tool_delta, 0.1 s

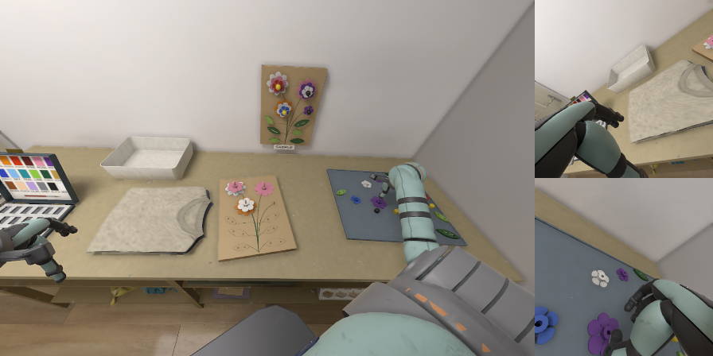R 493 538 478, -1 100 0, 62 1 79, 18, tips 14 18 91, 14 61 91, 5 37 63. L -368 353 142, 0 100 0, 50 0 -87, 81, tips 13 10 103, 18 -89 104, 3 -90 105. Base. Head -30 40. Camera 607, 3 70 71, 100 -5 0

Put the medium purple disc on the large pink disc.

R484510515499500503501t500500500i500499500m500500500 L500500500 B500500500
